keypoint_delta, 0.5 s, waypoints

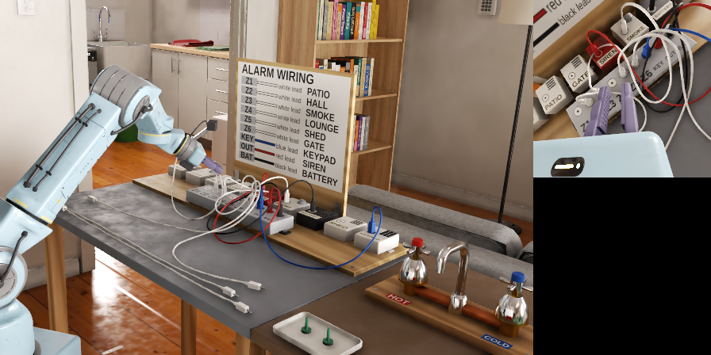R -109 427 1540, 81 56 18, 22 1 -98, 17. Base. Camera 1344, 1 28 96, 100 -4 0

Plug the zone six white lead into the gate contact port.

R484439542417585445404579444 B500500500
